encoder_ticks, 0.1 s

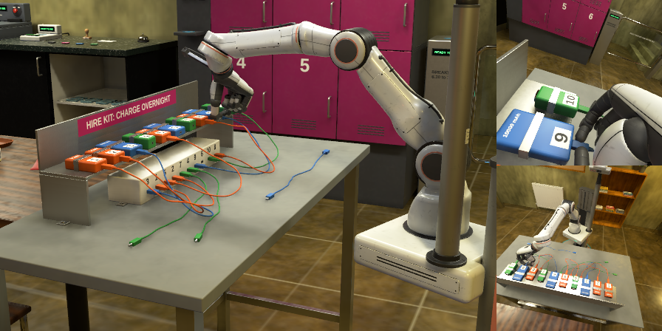R joints -17 37 61 -66 88 83, 805 79 945, 27 6 -96, 21 -98 0, 0, tips 19 53 153, 27 81 157, 9 64 89, -15 61 79, -31 59 72. Torso joints 360. Base. Camera -797 1453 1401, 70 -66 -28, -68 -73 0
1856,2467,2744,1299,3051,2990,0,19,53,153,27,81,157,9,64,89,-15,61,79,-31,59,72,360,0,0,2048

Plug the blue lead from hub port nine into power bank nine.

1855,2469,2741,1298,3054,2987,0,19,51,153,27,83,157,9,64,89,-15,62,79,-31,59,72,360,0,0,2048
